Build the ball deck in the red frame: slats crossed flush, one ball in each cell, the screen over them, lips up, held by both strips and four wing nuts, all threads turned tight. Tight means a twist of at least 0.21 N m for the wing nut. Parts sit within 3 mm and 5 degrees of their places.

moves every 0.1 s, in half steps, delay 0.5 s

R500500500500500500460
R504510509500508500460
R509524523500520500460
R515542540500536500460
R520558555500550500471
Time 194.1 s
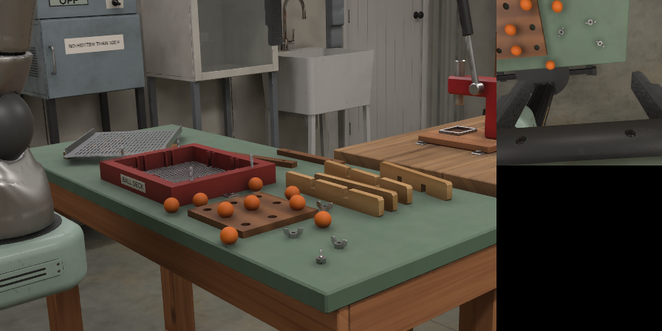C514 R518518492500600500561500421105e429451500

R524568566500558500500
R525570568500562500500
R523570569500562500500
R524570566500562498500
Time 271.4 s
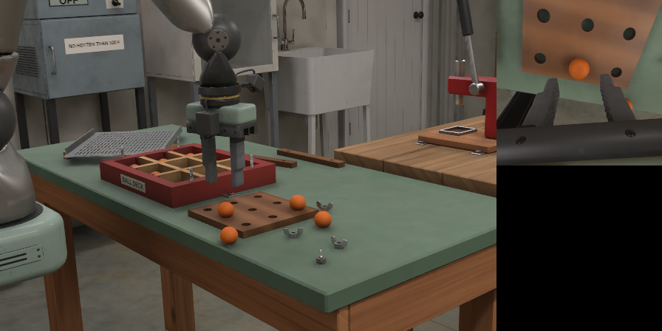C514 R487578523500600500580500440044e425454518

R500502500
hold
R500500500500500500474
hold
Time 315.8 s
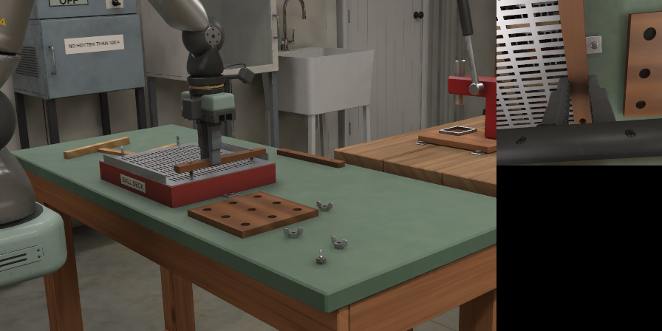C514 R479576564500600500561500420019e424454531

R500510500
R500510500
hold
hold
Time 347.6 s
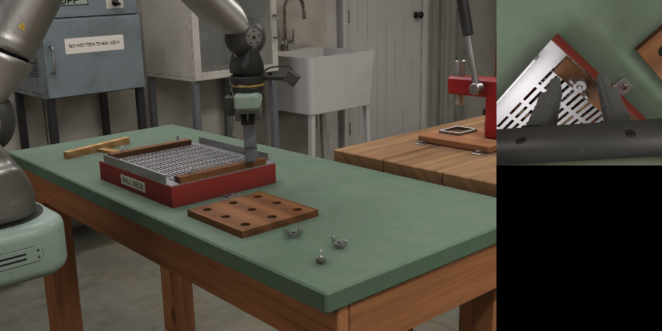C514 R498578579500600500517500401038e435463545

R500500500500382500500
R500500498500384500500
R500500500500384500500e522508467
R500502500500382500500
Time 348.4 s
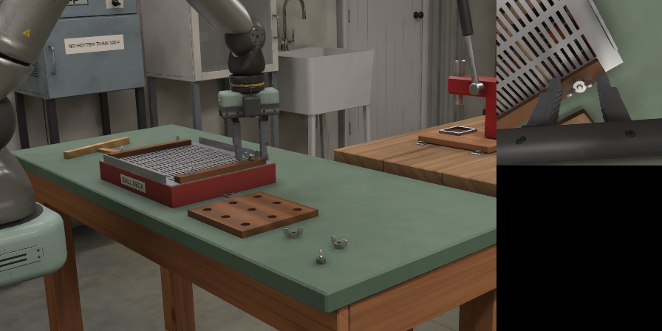C514 R498577579500600500592500538038e442464533

R500500500500382500500
R502500500500384500500
R500500500500422500500
R500500500500470500500
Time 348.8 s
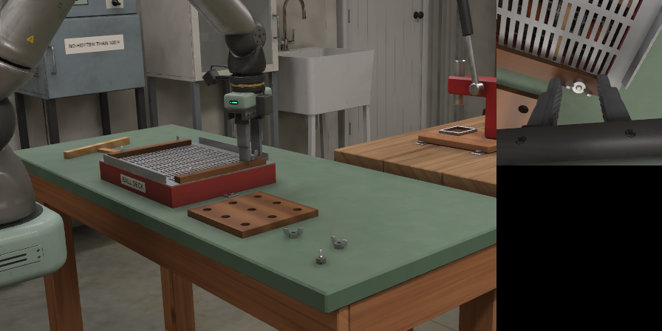C514 R498577579500600500528500596038e446466526

hold
R500500500
R500500500500502500462
hold
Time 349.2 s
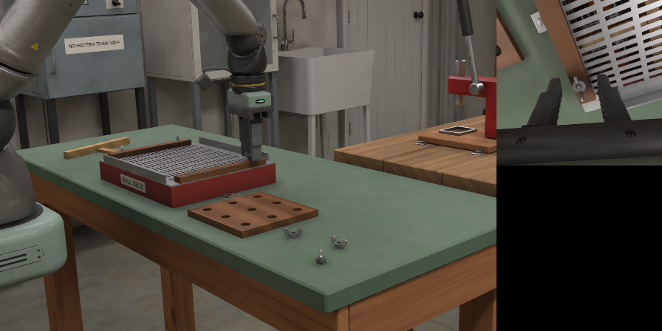C514 R498577579500600500452500588038e451469520

hold
hold
R498500500500502500500
R498500500500540500500
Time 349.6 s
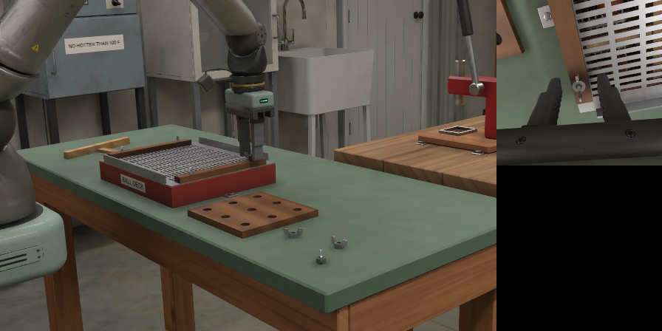C514 R498577579500600500450500587036e451469520

R498500500500588500500
R498500500500612500500
R498502500500618500500
R498502500500618500500
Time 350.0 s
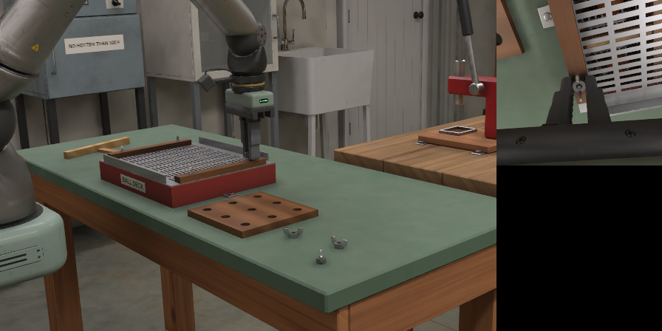C514 R498577579500600500451500587013e450469520

R498502500500618500500
R498502502500620500500
R498502502500620500500
R498502502500618500500
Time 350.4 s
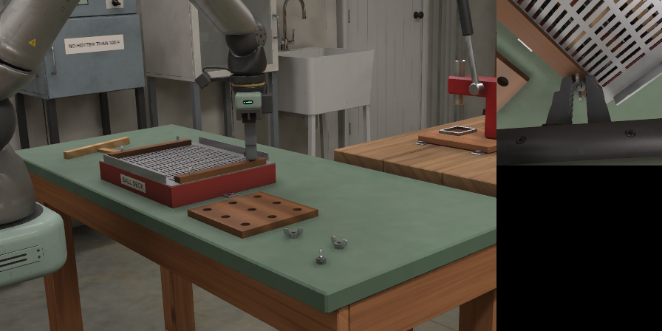C514 R498577579500600500535500594013e446466526

R498502502500618500500
R500502502500618500500
R500502502502618500500
R500502502502618500500
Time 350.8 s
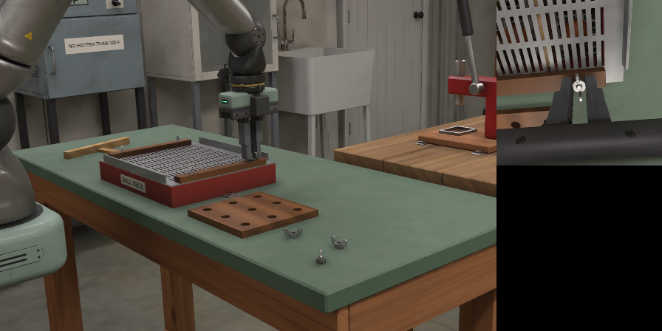C514 R498577579500600500591500541013e442464533

R500502502500618500500
R500502502500618500500
R500502502500618500500
R500502502500620500500
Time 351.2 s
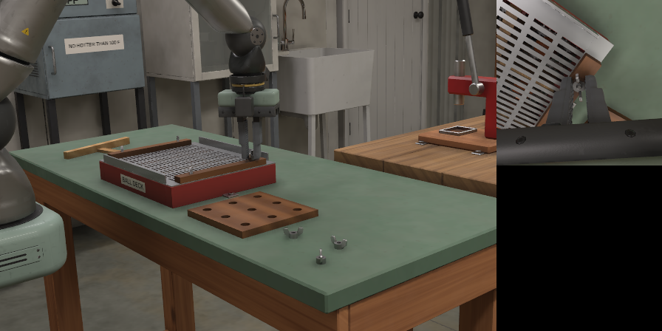C514 R498577579500600500583500445013e439463539

R500502502500618500500
R500502502500618500500
R500502500500618500500
R500502500500618498500
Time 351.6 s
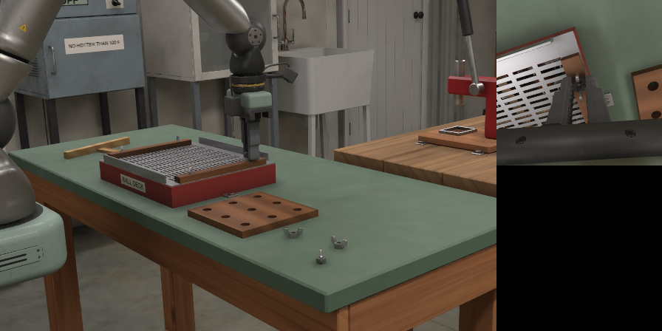C514 R498577579500600500509500400013e436463545

R500502500500618498500
R500502500500618500500e488504523
R500502500500618500500
R500502500500618500500
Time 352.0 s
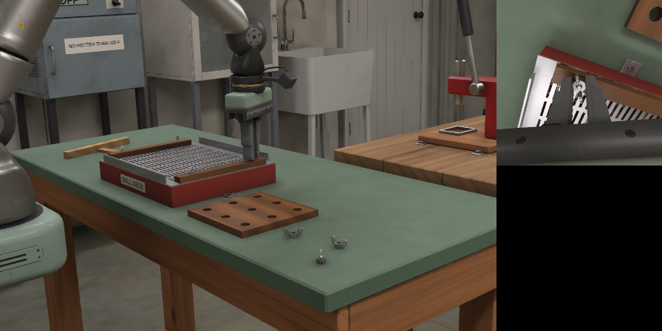C514 R498577579500600500436500424013e432463551

R500502500500618500500
R500502500500618500500
R500502500500614500500
R500502500500578500500
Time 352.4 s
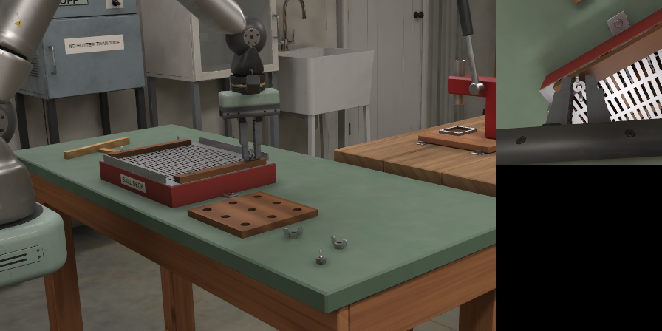C514 R498577579500600500400500503013e429464557

hold
hold
R500502500500500500500
R500502500500500500525
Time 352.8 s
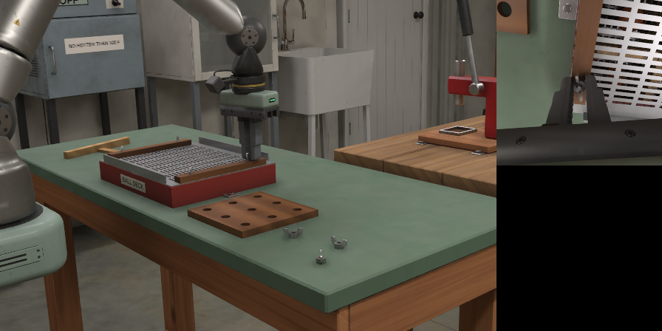C514 R498577579500600500439500579013e426466564

hold
hold
R500500500
R500500500500496500500
R500500500500460500500
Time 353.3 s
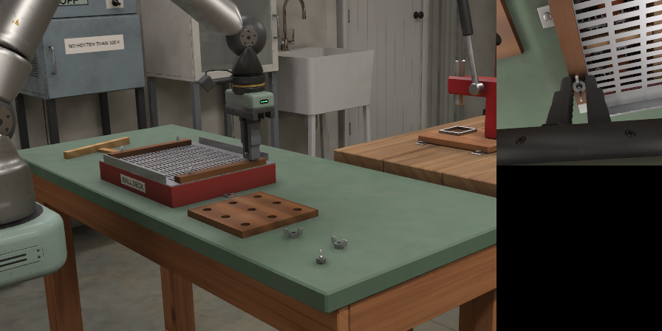C514 R498577579500600500451500587025e426467565

R500498500500412500500
R500498500500388500500
R500500500500384500500
R500500500500382500500
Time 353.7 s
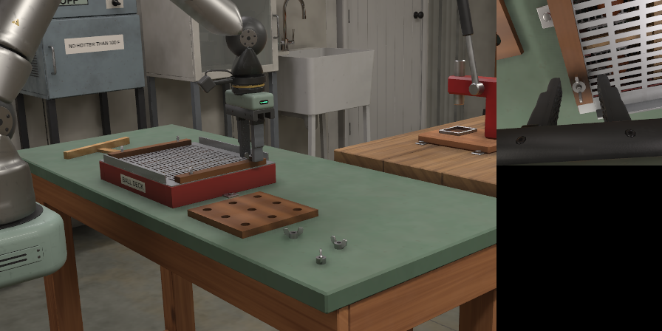C514 R498578579500600500450500587038e426467565

R500500500500382500500
R500500500500382500500
R500500500500382500500
R500500500500382500500
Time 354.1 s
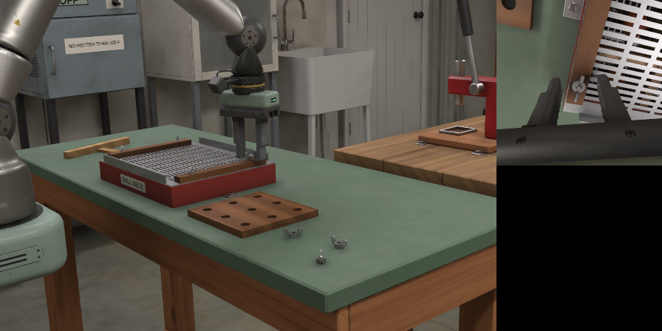C514 R498578579500600500404500528038e429465559

R500500500500384500500
R500500500500384500500
R500498500500382500500
R500498500500382500500
